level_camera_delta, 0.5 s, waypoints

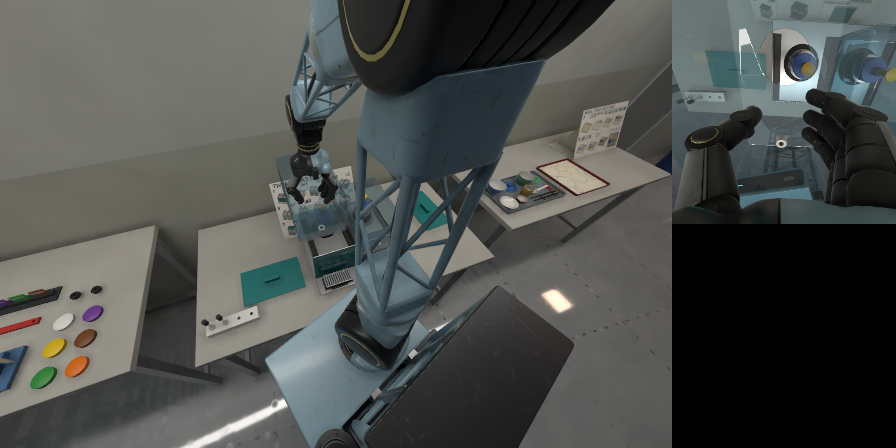R -78 533 553, -2 100 1, 94 2 34, 56, tips 0 -42 177, 30 36 178, 0 37 178, -30 39 179. Base. Camera 992, 0 78 63, 100 0 0

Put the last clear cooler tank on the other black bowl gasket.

R551545501499496498530t500482498i500510500m500511499r500512499 B500500500
